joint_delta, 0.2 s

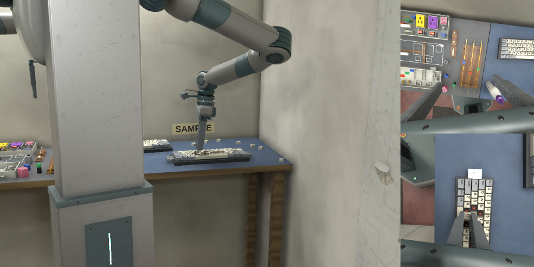R joints -23 67 -8 109 62 -64 -48, 341 -514 864, 4 11 -99, 93 -36 0, 16. L joints 77 14 -87 96 77 -91 81, 569 -18 1073, 0 0 -100, 0 -100 0, 128. Torso joints 916. Base. Camera -1197 267 1334, 87 -44 -24, -45 -89 0

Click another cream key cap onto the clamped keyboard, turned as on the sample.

R525497473495502497443494 L500500500501500500501500 B500500500
